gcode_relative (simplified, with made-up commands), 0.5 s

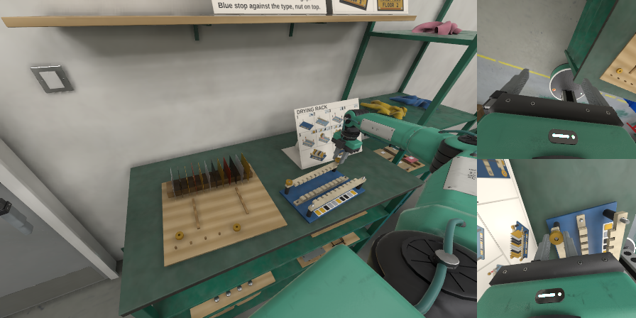R 456 -806 88, 1 1 -100, -99 13 0, 27. L 553 287 264, 0 0 -100, 0 -100 0, 110. Base. Head -32 38. Camera 127 -47 626, 67 -41 -62, -53 -85 0

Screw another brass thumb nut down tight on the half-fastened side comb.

T1 G91 G1 X0.7 Y-1.0 Z-0.3 A-0.3 B0.4 C-57.9 S15.9
